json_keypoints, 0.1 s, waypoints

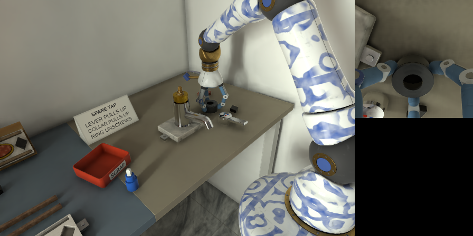R 530 -134 21, 0 0 -100, 2 -100 0, 51, tips 0 -35 146, 28 17 146, -28 16 146. Base. Camera -7 458 473, 67 -52 -53, -66 -75 -9
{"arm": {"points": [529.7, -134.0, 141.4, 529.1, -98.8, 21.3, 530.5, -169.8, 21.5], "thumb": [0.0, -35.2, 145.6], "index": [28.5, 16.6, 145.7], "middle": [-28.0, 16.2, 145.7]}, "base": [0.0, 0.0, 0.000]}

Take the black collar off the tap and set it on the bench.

{"arm": {"points": [529.3, -133.6, 141.8, 528.8, -96.1, 21.5, 531.3, -172.4, 22.0], "thumb": [0.0, -38.2, 145.0], "index": [31.0, 18.4, 145.5], "middle": [-30.4, 18.0, 145.4]}, "base": [-0.5, 0.0, 0.000]}
